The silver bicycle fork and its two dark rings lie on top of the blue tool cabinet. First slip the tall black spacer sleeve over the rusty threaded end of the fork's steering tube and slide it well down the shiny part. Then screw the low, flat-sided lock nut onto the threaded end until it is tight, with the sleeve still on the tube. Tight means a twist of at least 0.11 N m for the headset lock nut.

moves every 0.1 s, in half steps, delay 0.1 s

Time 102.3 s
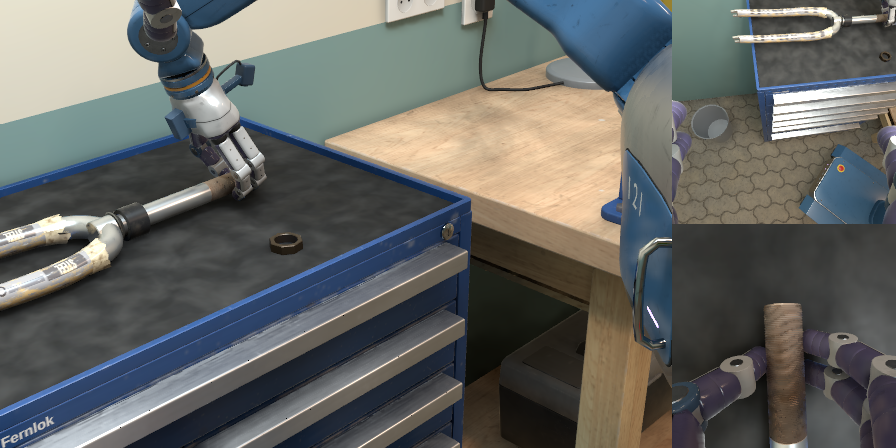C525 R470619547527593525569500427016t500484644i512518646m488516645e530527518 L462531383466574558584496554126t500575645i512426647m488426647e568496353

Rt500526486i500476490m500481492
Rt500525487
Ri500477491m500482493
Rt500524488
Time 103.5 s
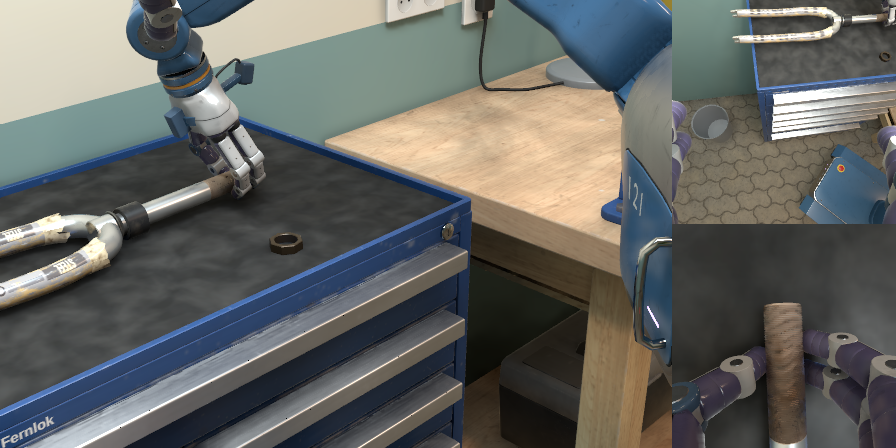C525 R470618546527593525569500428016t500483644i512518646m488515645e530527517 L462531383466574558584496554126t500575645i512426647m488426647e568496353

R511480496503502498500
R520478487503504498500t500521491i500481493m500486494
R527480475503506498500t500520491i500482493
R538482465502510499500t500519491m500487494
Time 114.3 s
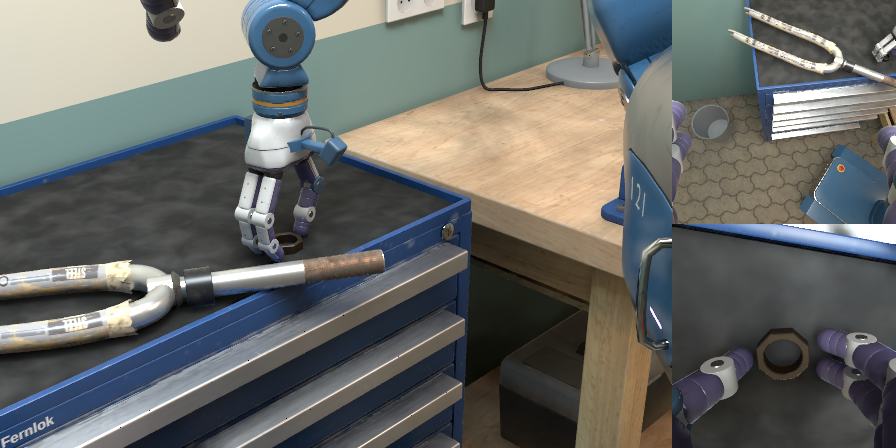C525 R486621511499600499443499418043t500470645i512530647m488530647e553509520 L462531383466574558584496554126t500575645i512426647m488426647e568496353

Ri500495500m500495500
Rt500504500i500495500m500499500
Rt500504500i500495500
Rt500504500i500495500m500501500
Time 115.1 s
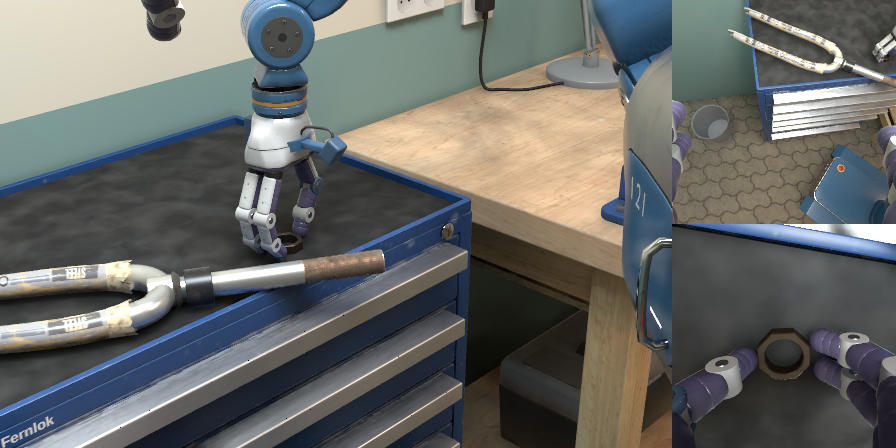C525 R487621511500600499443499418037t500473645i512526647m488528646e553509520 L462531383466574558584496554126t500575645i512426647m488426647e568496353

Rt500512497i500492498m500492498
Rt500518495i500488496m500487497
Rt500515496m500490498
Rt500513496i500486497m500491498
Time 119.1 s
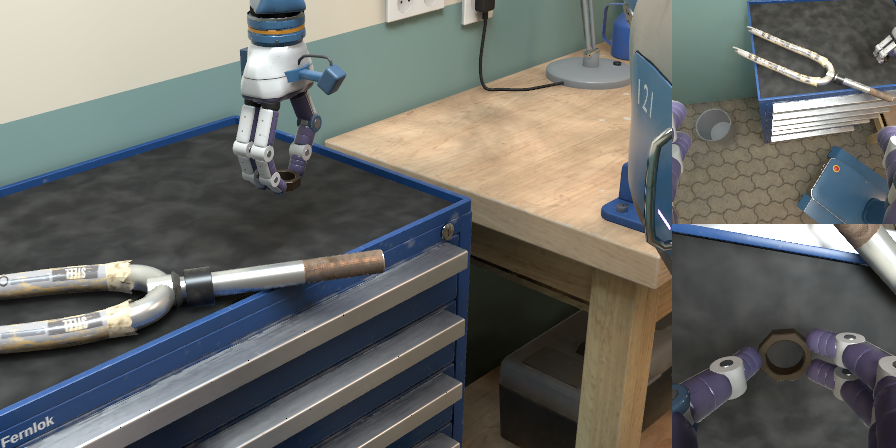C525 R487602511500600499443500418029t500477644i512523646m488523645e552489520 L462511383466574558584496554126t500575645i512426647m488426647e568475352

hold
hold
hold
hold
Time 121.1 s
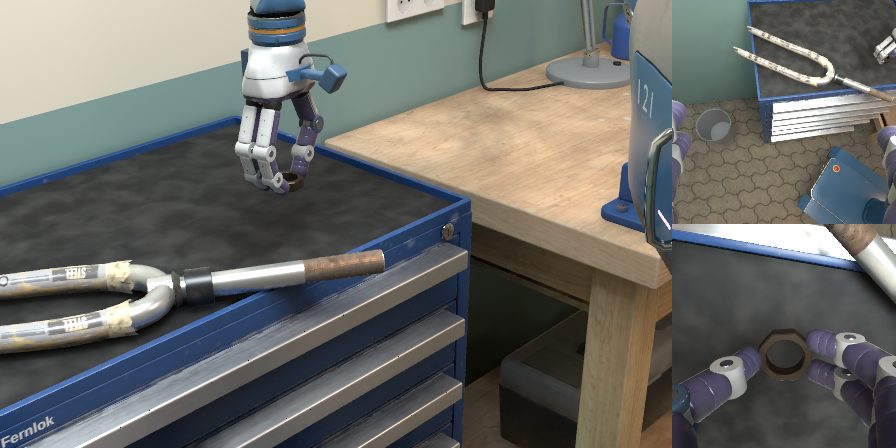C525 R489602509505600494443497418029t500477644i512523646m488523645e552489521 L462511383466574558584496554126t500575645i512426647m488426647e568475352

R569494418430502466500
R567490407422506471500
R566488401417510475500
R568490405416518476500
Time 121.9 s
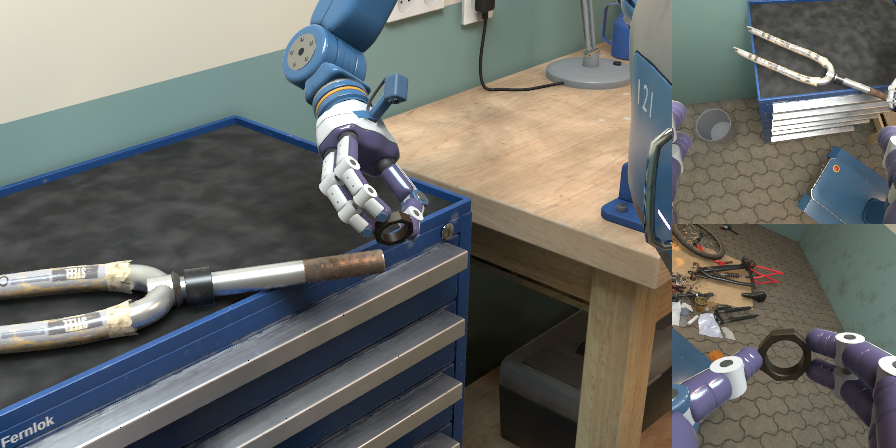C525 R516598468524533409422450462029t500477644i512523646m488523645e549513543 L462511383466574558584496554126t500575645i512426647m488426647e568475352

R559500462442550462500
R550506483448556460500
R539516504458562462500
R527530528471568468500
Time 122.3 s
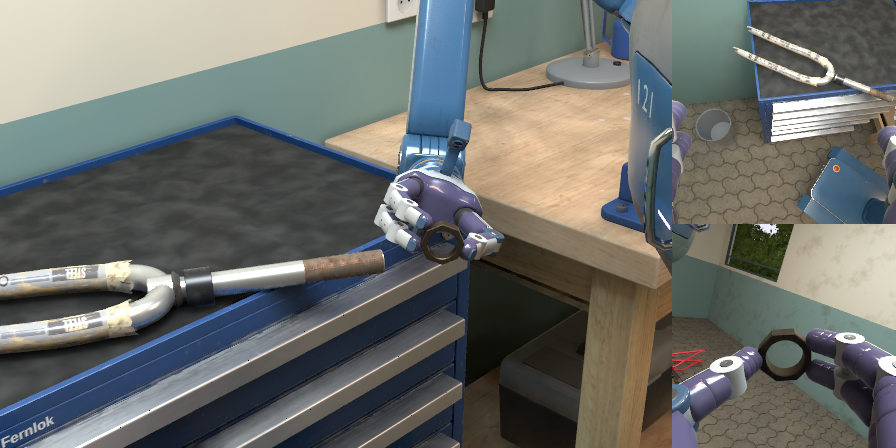C525 R526597458489486402406468515029t500477644i512523646m488523645e549535553 L462511383466574558584496554126t500575645i512426647m488426647e568475352

R517546548485572474500
R509560566504572482500
R504572580519574489500
R502570586533566498500
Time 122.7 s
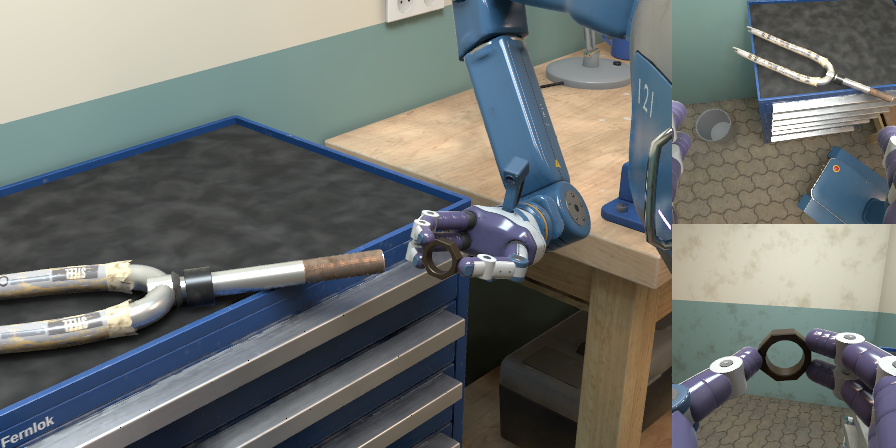C525 R527607467437481425425489566029t500477644i512523646m488523645e552555557 L462511383466574558584496554126t500575645i512426647m488426647e568475352

R502564581542558502500
R504546564536542503500
R505528541527524503500
R502510520513512502500t500513496i500486495
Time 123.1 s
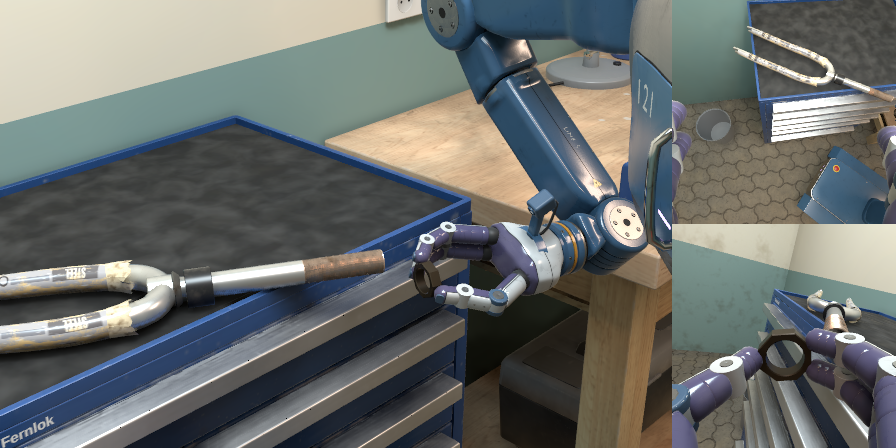C525 R526622485410497456459469586029t500477644i512523646m488523645e548566553 L462511383466574558584496554126t500575645i512426647m488426647e568475352

R503500505503504501500
R503498498
hold
hold
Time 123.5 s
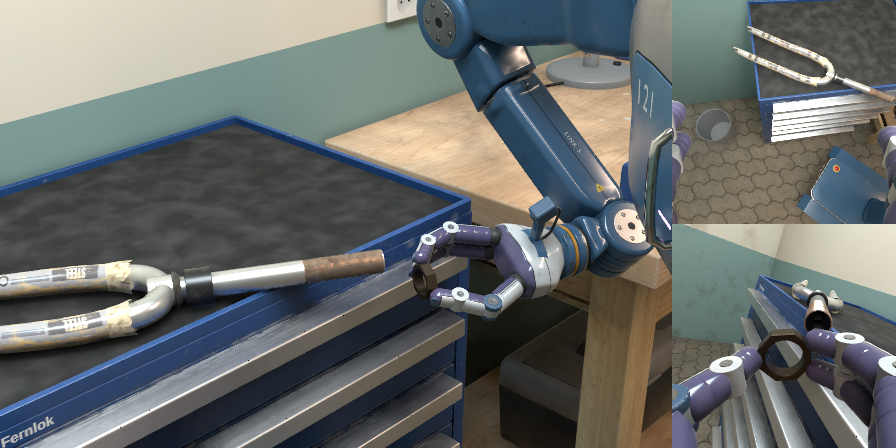C525 R526624488408499460464463586029t500476645i512522646m488522645e547567552 L462511383466574558584496554126t500575645i512426647m488426647e568475352

hold
hold
hold
R503498498
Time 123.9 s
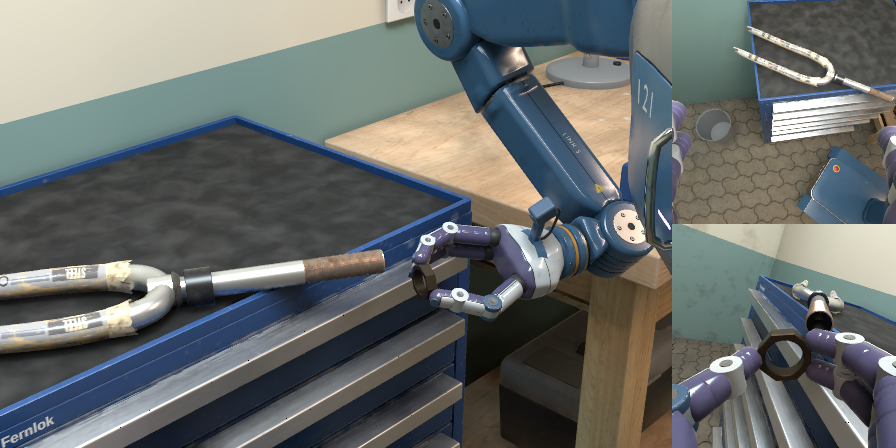C525 R526623488408498460464463586029t500476645i512522646m488522645e547567552 L462511383466574558584496554126t500575645i512426647m488426647e568475352

hold
hold
hold
hold
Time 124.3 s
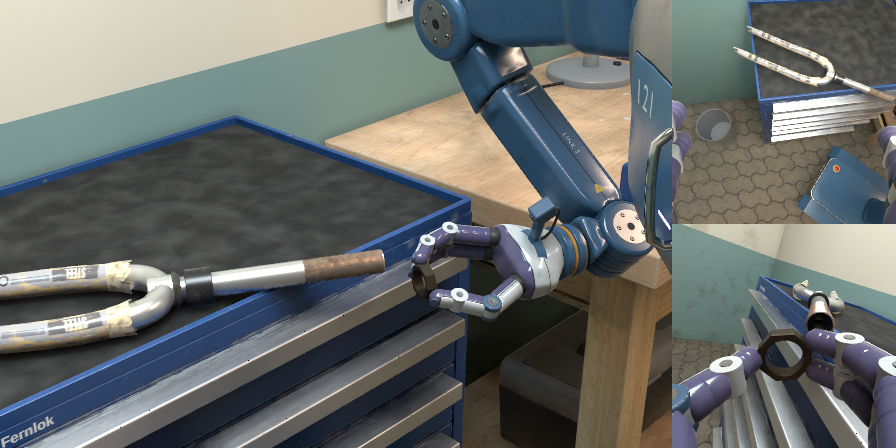C525 R526623487408498460464463586029t500476645i512522646m488522645e546567552 L462511383466574558584496554126t500575645i512426647m488426647e568475352

hold
hold
R505498504
R504496507501500502500
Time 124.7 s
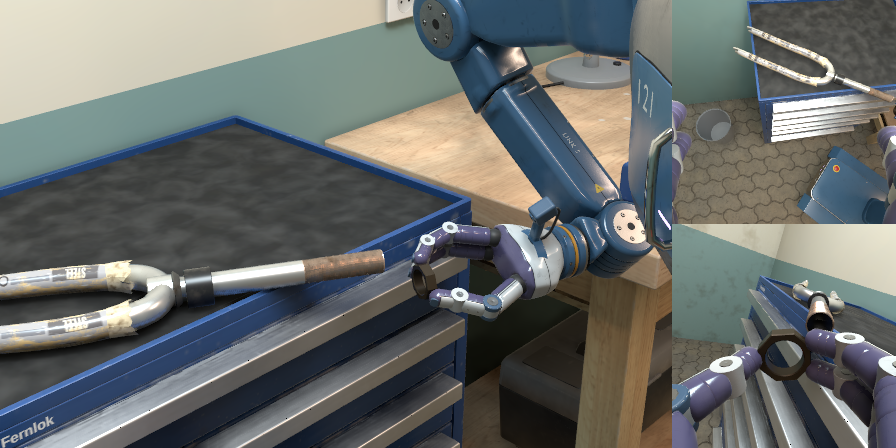C525 R526623487408498460464463586029t500476645i512522646m488522645e546567552 L462511383466574558584496554126t500575645i512426647m488426647e568475352

R504494511
R504492516503502501500
R505492518503502501500
R505490518504502503500
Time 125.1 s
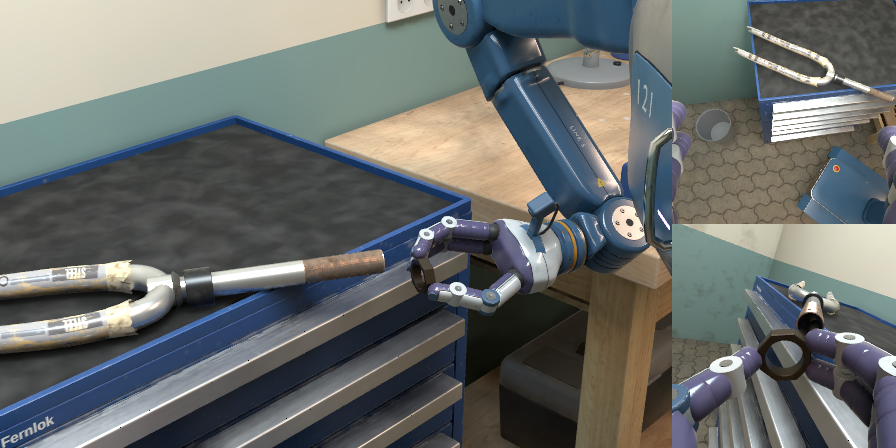C525 R526622490408498461465462586029t500476645i512522646m488522645e554564557 L462511383466574558584496554126t500575645i512426647m488426647e568475352

R506488519505502504500
R507488521505502504500
R509490520505504504500
R512490516505504504500e579492511
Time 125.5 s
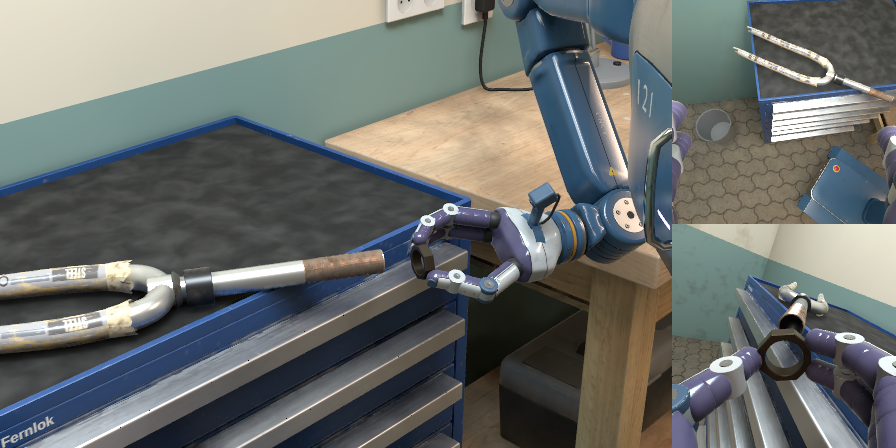C525 R526620494407497463468459585029t500476645i512522646m488522645e574559564 L461511383466574558584496554126t500575645i512426647m488426647e568475352

R510492513505504504500e592498505 L504498500500500500500
R509492511505504504500e593508498
R507496508505504502500e591518490
R505500504505506502500e597526480
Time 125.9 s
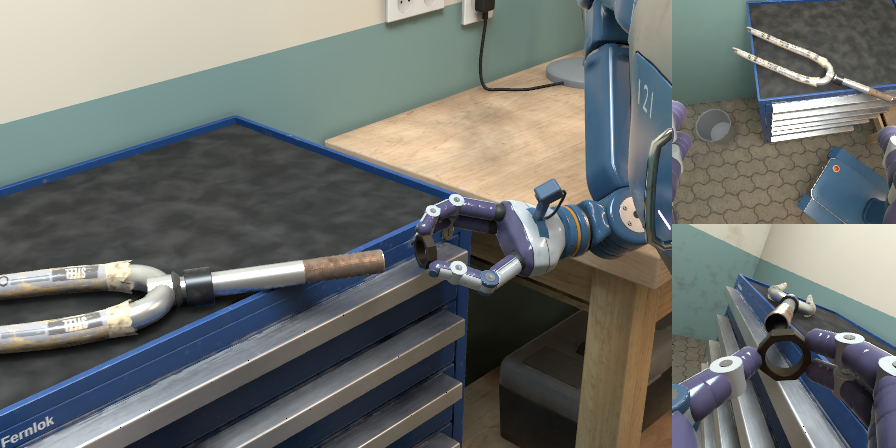C525 R527619496406495467472455585029t500476645i512522646m488522645e597560565 L462510383466574558584496554126t500575645i512426647m488426647e568475353

R504502500505506502500
R503504496506506499500
R500506496506506499500
R497508495504506500500
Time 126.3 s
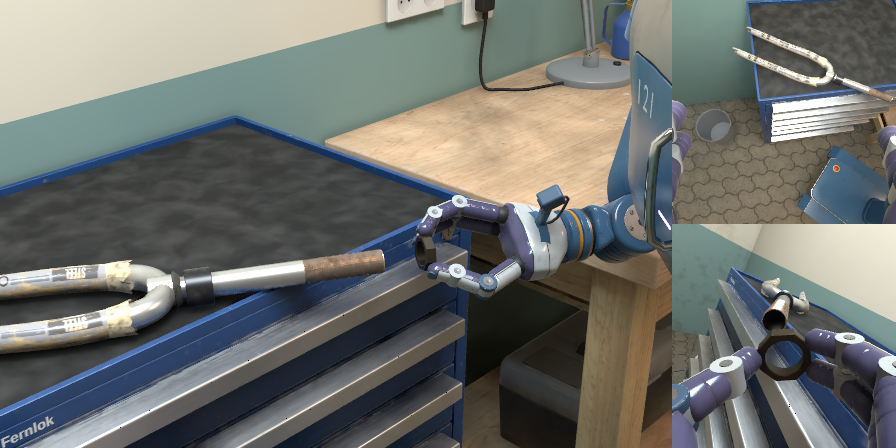C525 R527620496404496472477451584029t500476645i512522646m488522645e620565559 L462510383466574558584496554126t500575645i512426647m488426647e568475353

R494508494502506499500
R496506493502506499500
R496506493503506498500
R495506496
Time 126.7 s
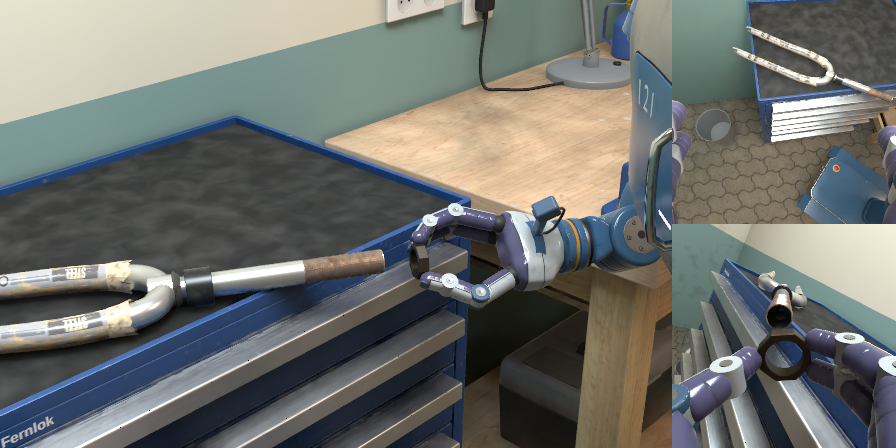C525 R525622495403497477481449584029t500476645i512522646m488522645e637574547 L462510383466574558584496554126t500575645i512426647m488426647e568475353

R498506497501502497500
R500504500
R503502501
hold
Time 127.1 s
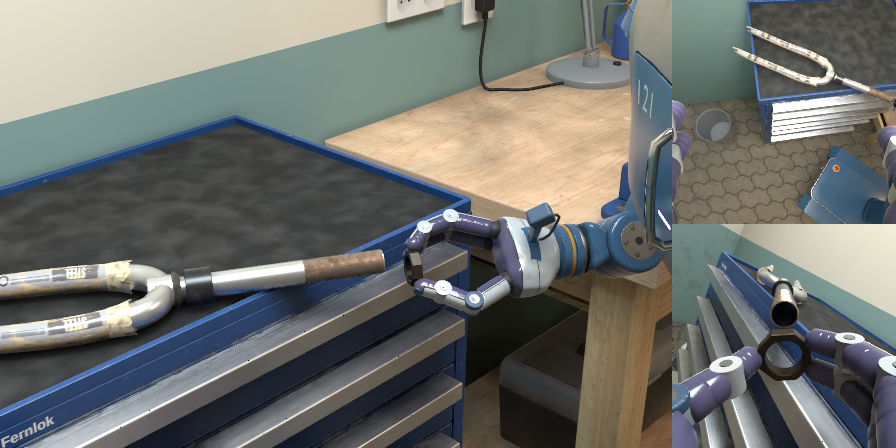C525 R524623494402499479482449584029t500476645i512522646m488522645e641578541 L462511383466574558584496554126t500575645i512426647m488426647e568475353

hold
hold
hold
hold
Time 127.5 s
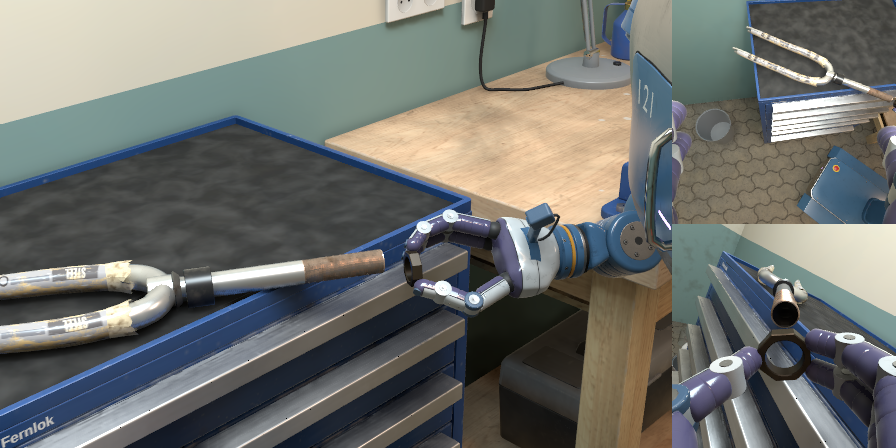C525 R524623493402499479482449584029t500476645i512522646m488522645e641578541 L462511383466574558584496554126t500575645i512426647m488426647e568475353

R505502504
hold
hold
hold
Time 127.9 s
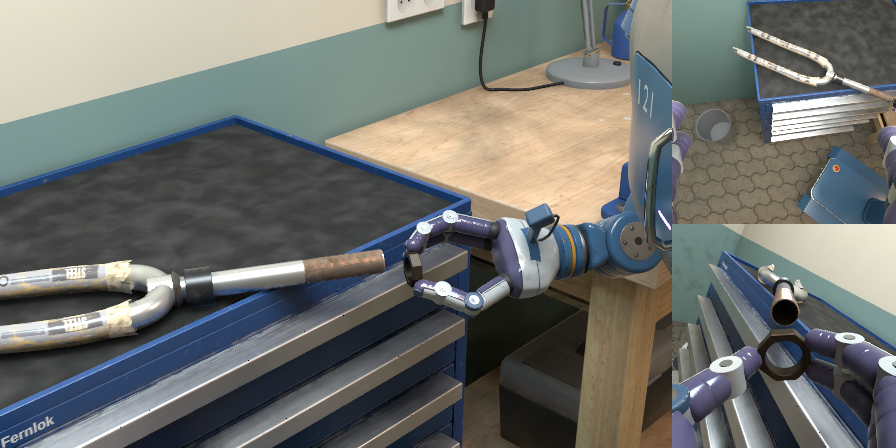C525 R524623494402499479482449584029t500476645i512522646m488522645e641578541 L462511383466574558584496554126t500575645i512426647m488426647e568475353

hold
hold
hold
hold
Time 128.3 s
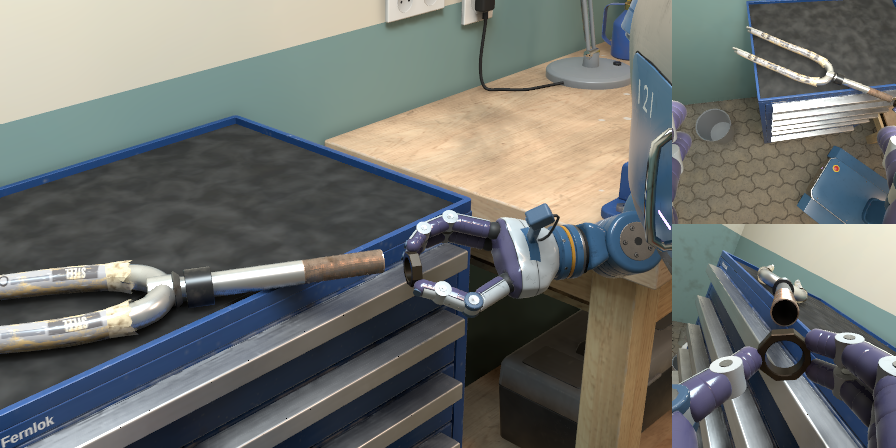C525 R524623494402499479482449584029t500476645i512522646m488522645e641578541 L462511383466574558584496554126t500575645i512426647m488426647e568475353

hold
hold
R499494498500502500500
R494486494499502498500
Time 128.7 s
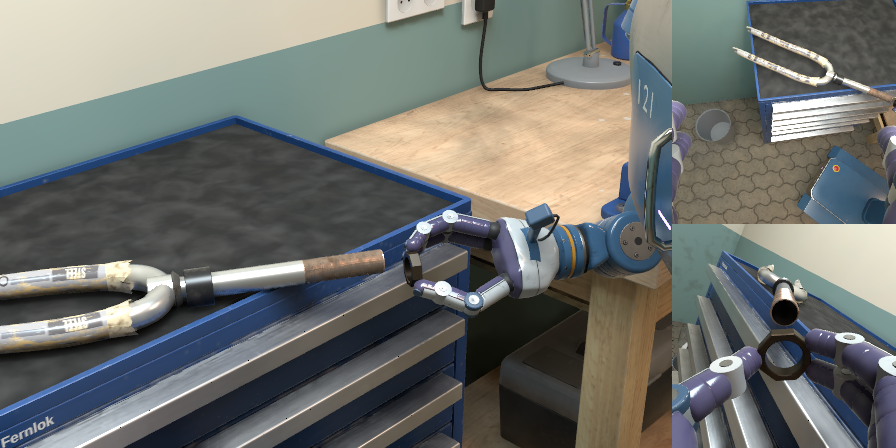C525 R524623494402499479482449584029t500476645i512522646m488522645e641578541 L462511383466574558584496554126t500575645i512426647m488426647e568475353

R492482491496500497500
R491482489496500497500
R491486491
R493490495499502498500
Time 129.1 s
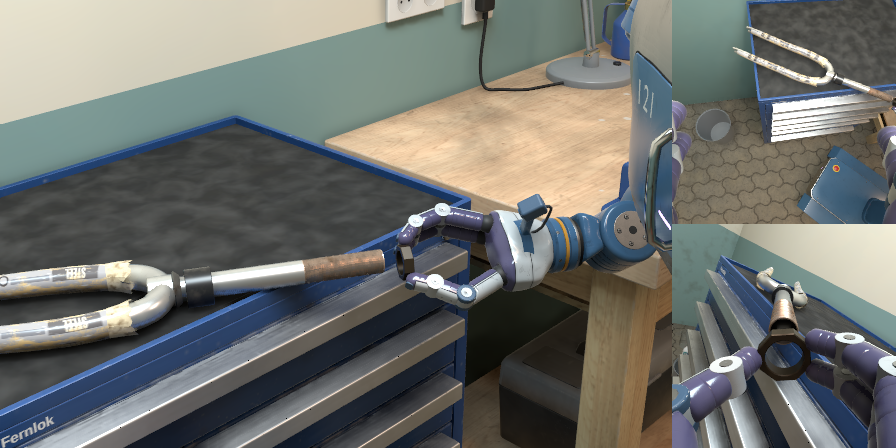C525 R521620492402500479482451585029t500476645i512522646m488522645e641579541 L462511383466574558584496554126t500575645i512426647m488426647e568475353

R495496498
R493500499
R494502501
R497504502
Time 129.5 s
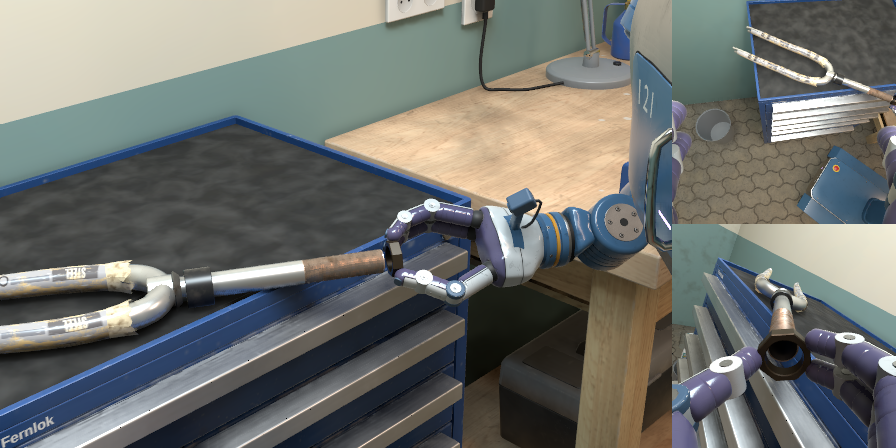C525 R518618490402501480482452586029t500476645i512522646m488522645e642583539 L462511383466574558584496554126t500575645i512426647m488426647e568475353

R499504503
Rt500514496i500488496
R504502503
R504502503497500499500
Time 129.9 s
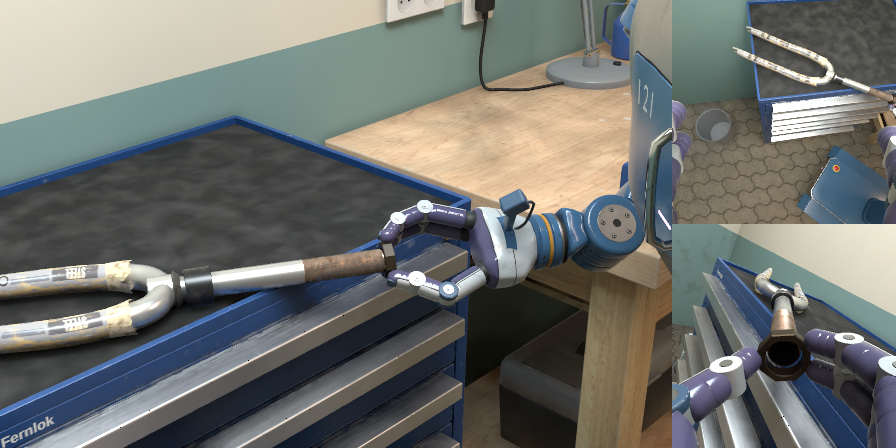C525 R517618490402501480482452586029t500476645i512522646m488522645e642584538 L462511383466574558584496554126t500575645i512426647m488426647e568475353

R506502503479500496500
R506502503457502489500
R505502504437504485500
R506502503422504484500
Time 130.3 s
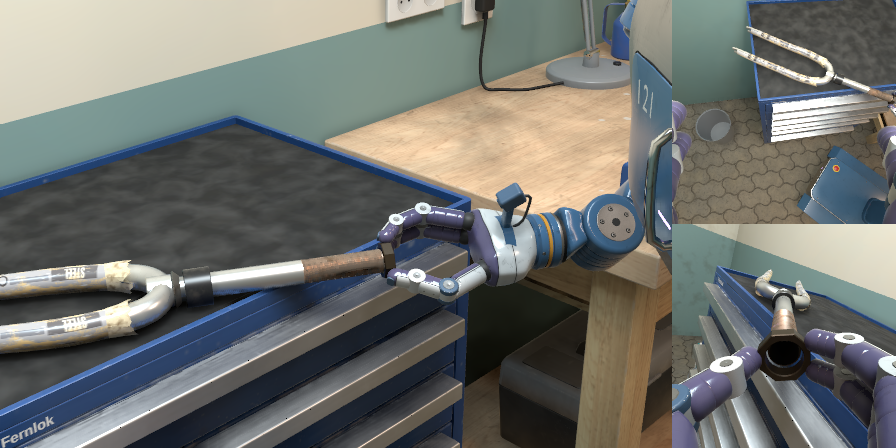C525 R516618490402501480480468593029t500476645i512522646m488522645e641584538 L462511383466574558584496554126t500575645i512426647m488426647e568475353

R506502503408504483500
R506502503399504479500
R507502505396504478500
R507504505396504478500
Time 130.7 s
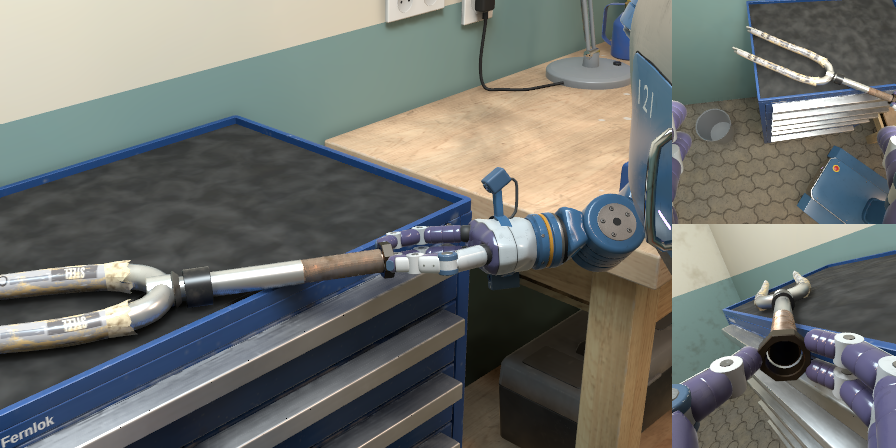C525 R516618490402502481483536592029t500476645i512522646m488523645e642585537 L462511383466574558584496554126t500575645i512426647m488426647e568475353

R507504505393504477500
R507504505396504478500
R507504505396504478500
R507504505393504477500
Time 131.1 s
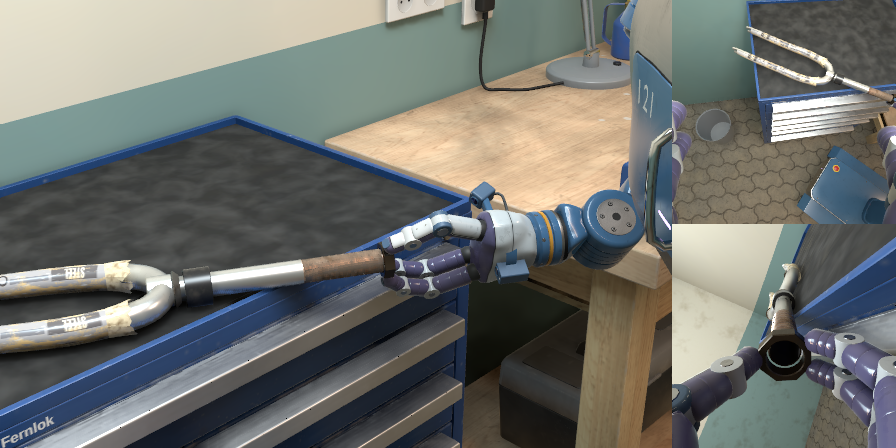C525 R516618490402503481495592538029t500476645i512522646m488523645e641584538 L462511383466574558584496554126t500575645i512426647m488426647e568475353

R507504505396504478500
R506504506393504477500
R506504506396504478500
R507504505396504478500
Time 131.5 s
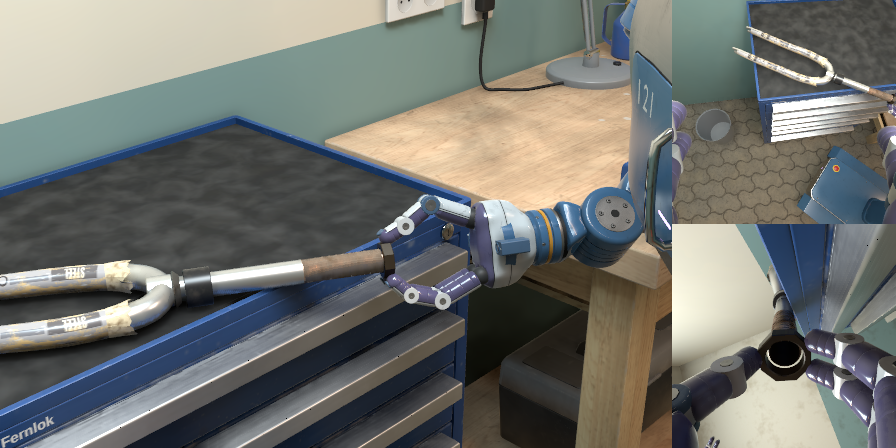C525 R516618490402504481512590458029t500476645i512522646m488523645e640583541 L462511383466574558584496554126t500575645i512426647m488426647e568475353

R506504506395504476500
R506504506398504477500
R506504506396504478500
R506504506394504479500
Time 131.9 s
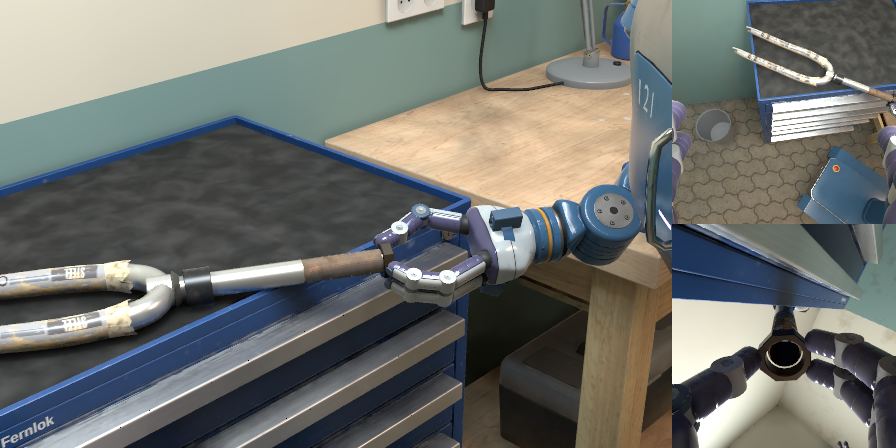C525 R516618490402505480521531407029t500476645i512522646m488523645e638581543 L462511383466574558584496554126t500575645i512426647m488426647e568475353

R506504506396504478500
R505504504394504479500
R506502503394502479500
R506502503393502477500
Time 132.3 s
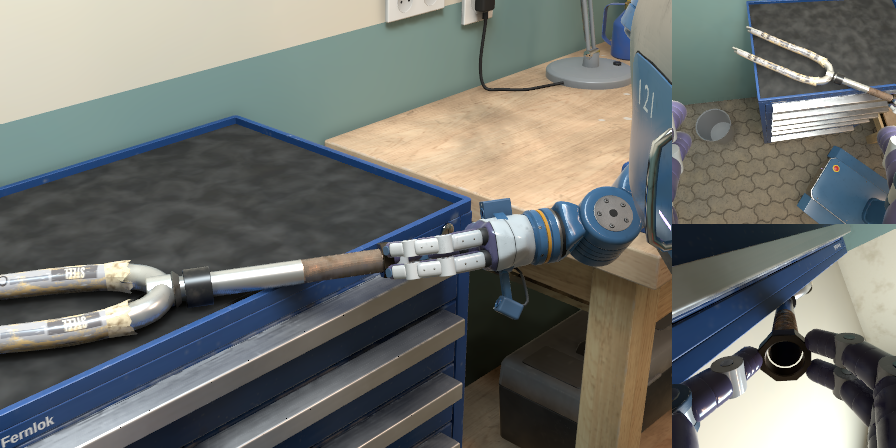C525 R516618490402503479517451414029t500477645i512522646m488523645e638582542 L462511383466574558584496554126t500575645i512426647m488426647e568475353

R505502504396504478500
R505502504396504478500
R504502503393502477500
R505502502394502479500
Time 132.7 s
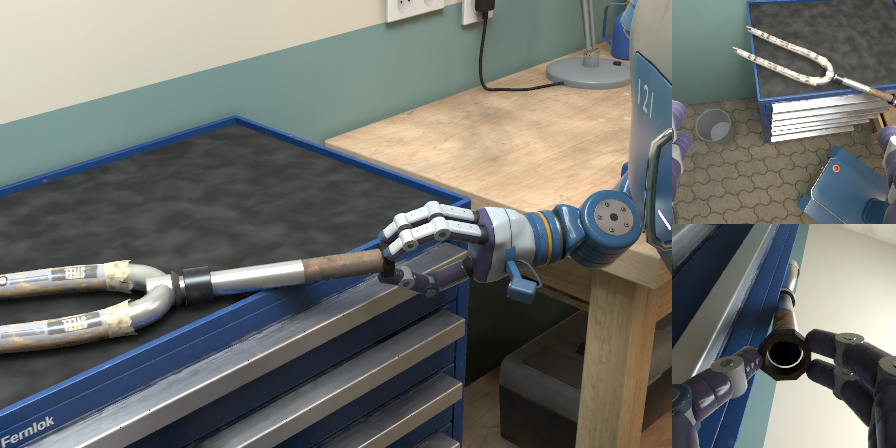C525 R516618490402502479503403476029t500476645i512522646m488523645e639582541 L462511383466574558584496554126t500575645i512426647m488426647e568475353

R505502504404504480500
R505502504424504483500
R505502502456502490500
R506502503485500497500
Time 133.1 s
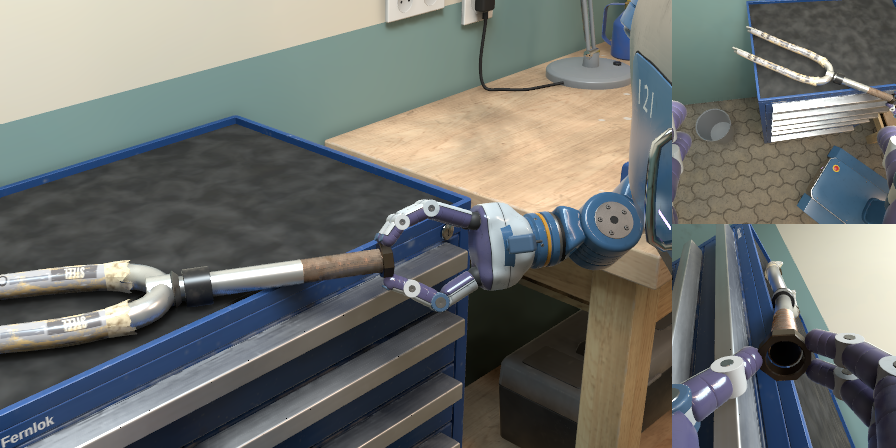C525 R516618490402502479489411545029t500477645i512522646m488523645e640584540 L462511383466574558584496554126t500575645i512426647m488426647e568475353

R507502505498500501500
R510502506
R514502504
R514502504
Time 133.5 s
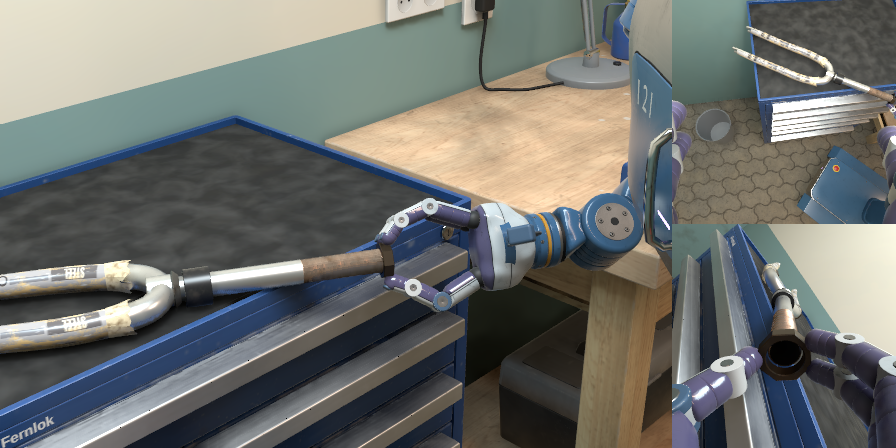C525 R516618490402501479488415551029t500476645i512522646m488523645e640583540 L461511383466574558584496554126t500575645i512426647m488426647e568475353

R512502505
hold
hold
hold
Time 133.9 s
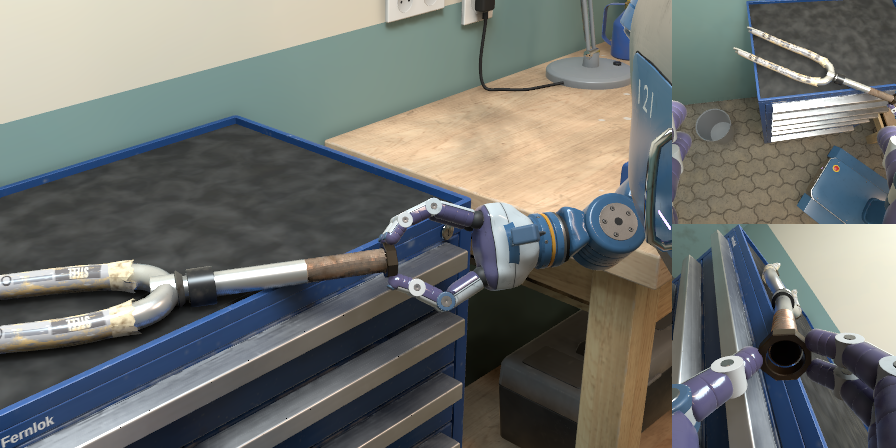C525 R517618490402501479488415551029t500477645i512522646m488523645e640583540 L462511383466574558584496554126t500575645i512426647m488426647e568475353

hold
hold
hold
hold
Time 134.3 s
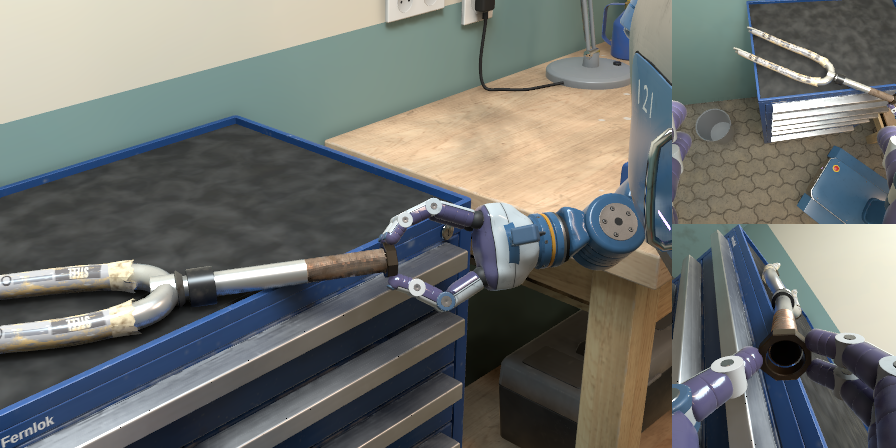C525 R517618490402501479488415551029t500477645i512522646m488523645e640583540 L462511383466574558584496554126t500575645i512426647m488426647e568475353

hold
Rt500508498i500493499m500495499
Rt500501500i500499500m500499500
Rt500498500i500502500m500502500
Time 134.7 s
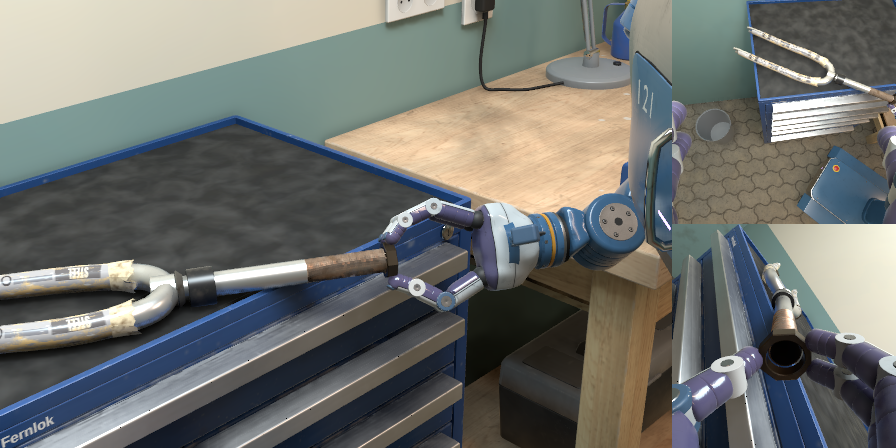C525 R517618490402501479488415551029t500476645i512523646m488523646e640583540 L462511383466574558584496554126t500575645i512426647m488426647e568475353

Rt500496500i500504500m500504500
Rt500493500i500507500m500507500
Rt500493500i500507500m500508500
Ri500505500m500504500
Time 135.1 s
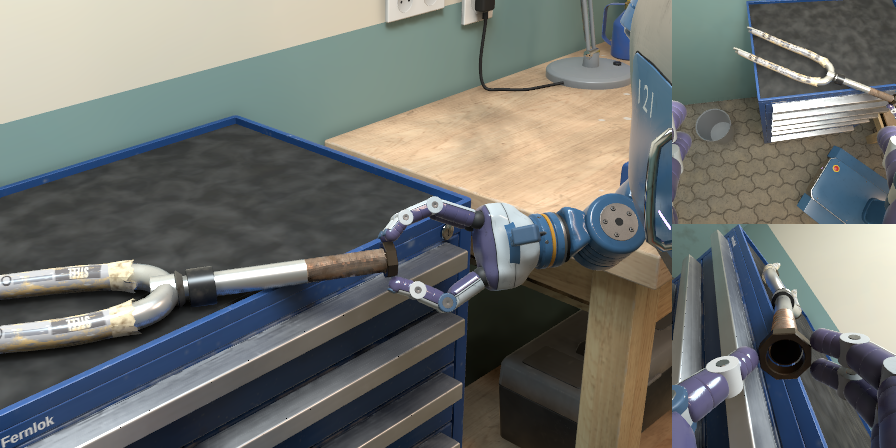C525 R517618490402501479488415551038t500472645i512527646m488527646e640582540 L462511383466574558584496554126t500575645i512426647m488426647e568475353

Rt500498500i500502500
Rm500500501
R503500505501500497500
R503500505519500501500
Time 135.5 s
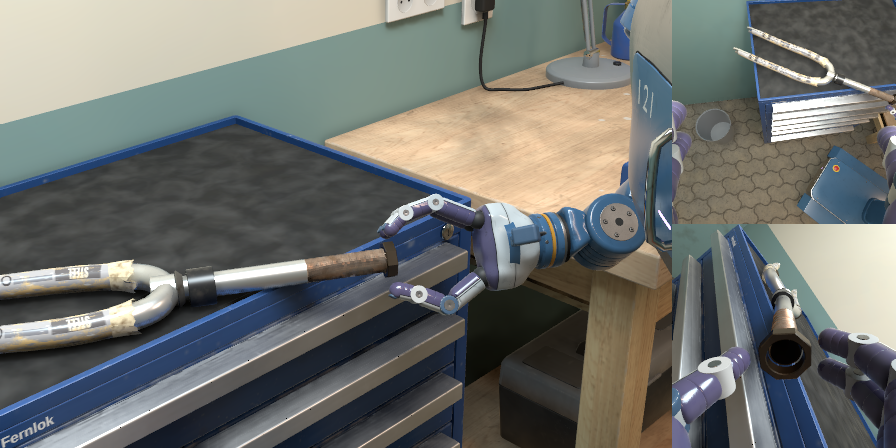C525 R517618490402501479488415551047t500468645i512531646m488531646e640582540 L462511383466574558584496554126t500575645i512426647m488426647e568475353

R505502504559500511500
R505502504590498518500
R506502503601498521500
R507502505601498521500
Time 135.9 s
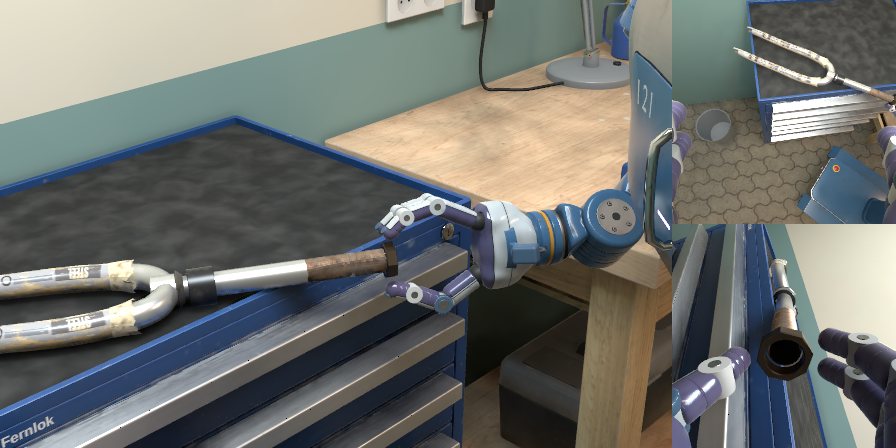C525 R517618490402503479494401514047t500468645i512531646m488531647e638581542 L462511383466574558584496554126t500575645i512426647m488426647e568475353

R507502505601498521500
R506502503600498522500
R505502504602498523500
R507502505601498521500
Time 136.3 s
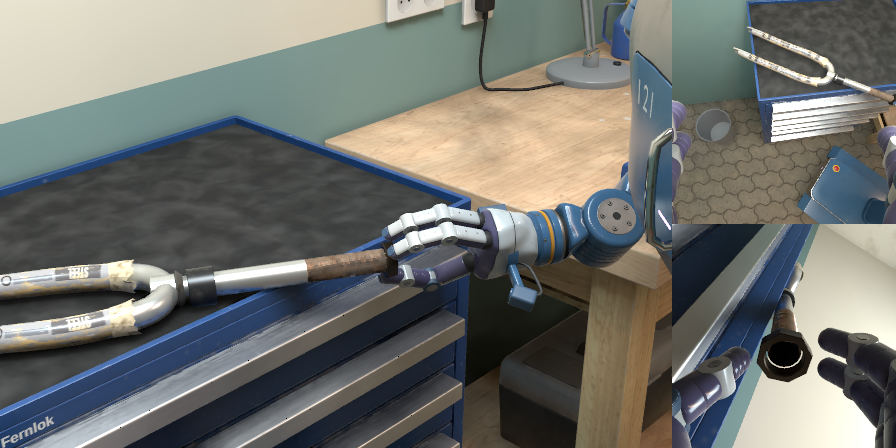C525 R517618490402502479510419442047t500468645i512531646m488531647e639582541 L462511383466574558584496554126t500575645i512426647m488426647e568475353

R507502505601498521500
R506502506601498521500
R505502504602498523500
R506502503600498522500
